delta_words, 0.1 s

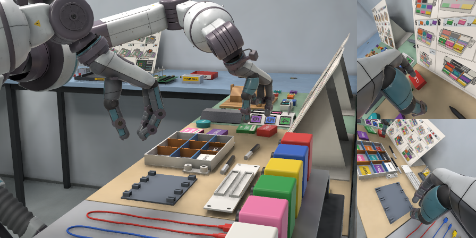R -96 252 964, 1 100 0, 97 -1 25, 16, tips 21 40 154, 30 76 154, 6 76 155. L 229 327 1420, 3 100 -3, -72 0 -70, 51, tips 21 -9 153, 21 -107 155, 9 -54 93. Base. Camera 406, 0 23 97, 100 2 0

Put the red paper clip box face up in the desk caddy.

R right 0 open 1t500499500m500500500 L right 29 down 7 away 44 tipaway 2 ccw 11 tipleft 1 open 1t500500500i500501500m500500500 B500500500
